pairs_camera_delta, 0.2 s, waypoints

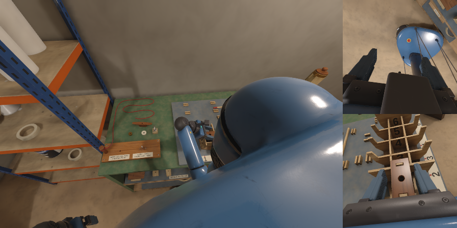R 234 115 781, 82 28 50, 9 79 -60, 58. L -369 485 547, 0 60 80, 79 -49 37, 94. Base. Head -38 53. Camera 1713, 0 -60 -80

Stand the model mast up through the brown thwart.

R: position x=-5 y=-26 z=-7 rotation rx=+0.5 ry=-0.7 rz=-1.0 | L: position x=+0 y=+0 z=+0 | base forward=+0 left=+0 turn_left=+0.0
